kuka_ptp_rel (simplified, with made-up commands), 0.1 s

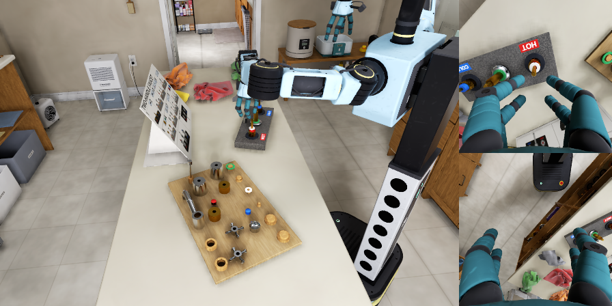R joints -21 133 52 114 -44 92 142, 363 -193 368, 0 0 -100, 0 100 0, 112, tips 19 -66 131, 19 66 131, -19 66 131, -19 -66 131. L joints 107 58 -112 104 97 -80 -32, 472 264 145, 0 0 -100, -24 97 0, 32, tips 19 24 131, 19 -24 131, -19 -24 131, -19 23 131. Torso joints 725. Base. Camera -259 1073 767, 58 -55 -61, -71 -70 -4

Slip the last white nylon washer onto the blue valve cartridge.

L: PTP_REL {A1 0.22, A2 1.20, A3 -0.18, A4 0.93, A5 -0.27, A6 -0.12, A7 0.29}
L: GRIP(31.7)
